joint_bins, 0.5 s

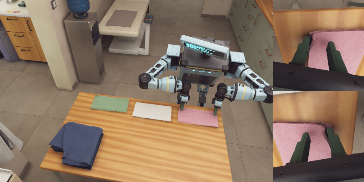R joints 114 36 -88 135 -109 95 -1, 391 -117 831, 23 0 -97, -96 -15 -22, 34. L joints 121 41 -95 138 -109 89 -3, 388 142 832, 24 1 -97, 95 -19 23, 34. Torso joints 330. Base. Camera 1504 -236 2033, -70 -16 -69, -22 98 0

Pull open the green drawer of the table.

142 127 152 119 183 138 120 94 143 129 152 117 189 136 106 103 128 128 128 128
